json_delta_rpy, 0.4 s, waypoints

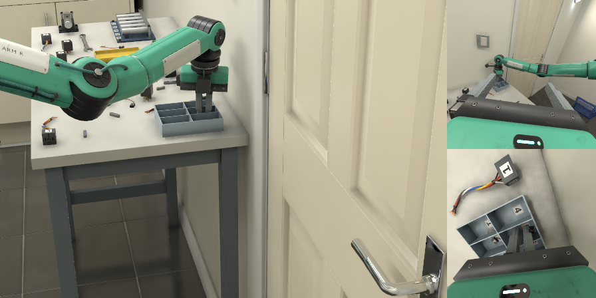R 776 -238 21, 1 9 -100, 78 -62 -5, 9. L 463 134 348, 32 -94 -7, -95 -33 2, 110. Camera -167 -1612 714, 53 73 -43, 80 -59 -2

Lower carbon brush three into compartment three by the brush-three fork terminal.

{"right": {"position": {"x": 2.8, "y": -3.4, "z": -0.5}, "rotation": {"roll": -0.4, "pitch": -0.6, "yaw": -0.1}, "grip": 0.09}, "left": {"position": {"x": -0.2, "y": 0.1, "z": 0.1}}}
